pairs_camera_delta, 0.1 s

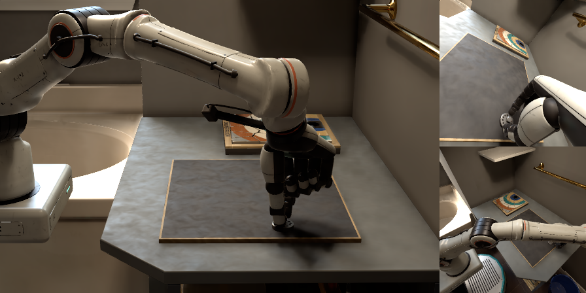R 113 117 1215, -1 95 32, 38 -29 88, 10, tips 21 44 176, 22 88 178, 9 62 106, -15 57 94, -30 55 85. Base. Camera 535, 0 -95 -32

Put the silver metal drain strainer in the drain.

position x=+0 y=-1 z=+0 rotation rx=+0.0 ry=+0.0 rz=-0.1 grip=-2 thumb thumb_x=+0 thumb_y=+3 thumb_z=+0 index index_x=+0 index_y=-2 index_z=+0 middle middle_x=+0 middle_y=+0 middle_z=+0 ring ring_x=+0 ring_y=+0 ring_z=+0 little little_x=+0 little_y=+0 little_z=+0 | base forward=+0 left=+0 turn_left=+0.0
